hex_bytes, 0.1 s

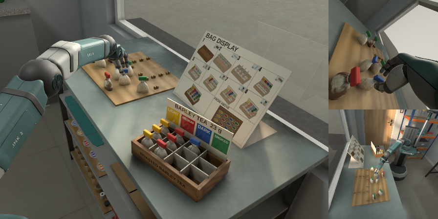R -153 554 1095, 24 94 24, 4 -25 97, 32, tips 15 24 125, 21 71 125, 4 70 125. Base. Camera 642, 3 57 82, 100 -5 0

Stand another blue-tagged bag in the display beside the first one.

7FD8018087F6803807C74800800800800800800800800800800800800
